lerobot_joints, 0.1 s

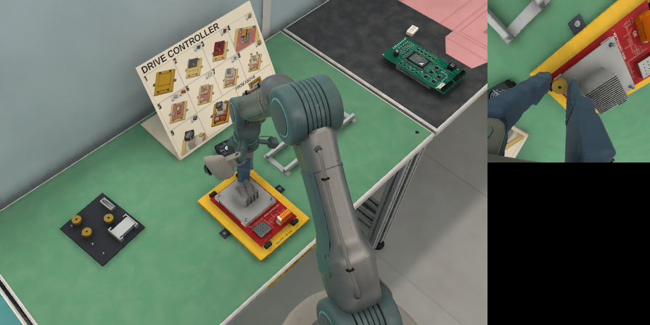R joints 17 40 102 5 43 -62, 549 -145 51, -5 8 -100, -65 76 9, 31. Torso joints 175. Base. Camera -120 407 1273, 46 -38 -80, -63 -78 1
{"j1.pos": 17.2, "j2.pos": 39.5, "j3.pos": 101.9, "j4.pos": 4.9, "j5.pos": 42.6, "j6.pos": -61.5, "grip.pos": 34, "t1.pos": 175.2, "forward.pos": 0.0, "left.pos": 0.0, "turn_left.pos": 0.0}

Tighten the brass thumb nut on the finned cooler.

{"j1.pos": 16.6, "j2.pos": 39.8, "j3.pos": 101.4, "j4.pos": 0.6, "j5.pos": 44.1, "j6.pos": -87.1, "grip.pos": 34, "t1.pos": 175.2, "forward.pos": 0.0, "left.pos": 0.0, "turn_left.pos": 0.0}
